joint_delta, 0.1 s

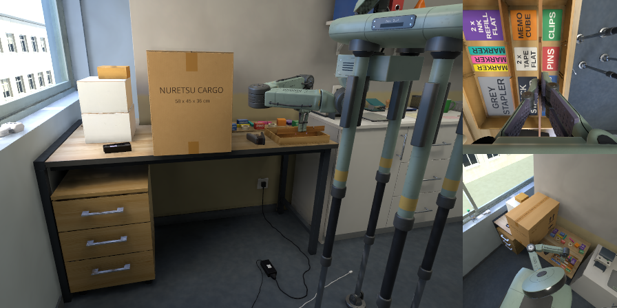R joints -47 89 82 130 -95 -95 -155, 575 -115 824, -1 -3 -100, -96 29 0, 3. Torso joints 607. Base. Camera -512 1001 1194, 80 -50 -33, -52 -85 2

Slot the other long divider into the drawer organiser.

R500497505500505502501497 B500500500
